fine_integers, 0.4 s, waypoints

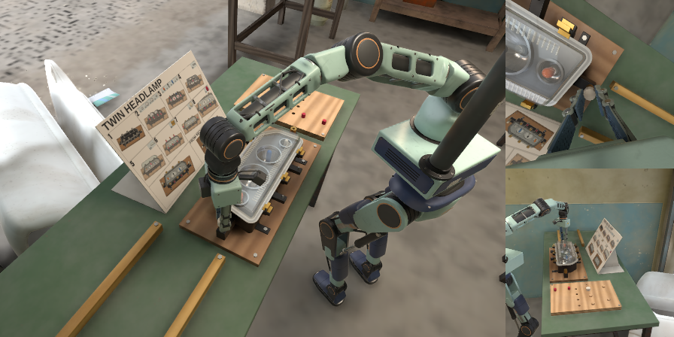R 94 674 76, 1 0 -100, -98 20 -1, 25. Base. Camera -310 866 765, 56 -37 -74, -49 -87 6
9448,67362,7559,-19837,24245,-117,2490,0,0,0

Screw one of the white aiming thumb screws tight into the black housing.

9424,67318,7597,-12485,28693,-58,1202,-3,-17,1
